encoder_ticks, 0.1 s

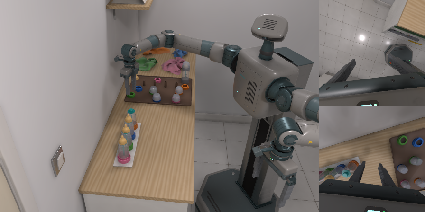R joints 92 58 -87 90 -89 94 -96, 632 -430 180, 1 0 -100, -78 -63 -1, 51. L joints 10 104 1 114 108 -94 24, 406 547 292, 0 0 -100, 0 -100 0, 128. Torso joints 739. Base. Camera 1009 1047 1111, -29 -77 -57, -94 35 1
3093,2705,1056,3074,1035,3115,950,51,2164,3236,2061,3349,3275,974,2320,128,739,0,0,2048

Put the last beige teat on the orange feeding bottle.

3074,2789,1054,3065,1023,3100,891,51,2165,3232,2057,3352,3270,977,2322,128,743,0,0,2048
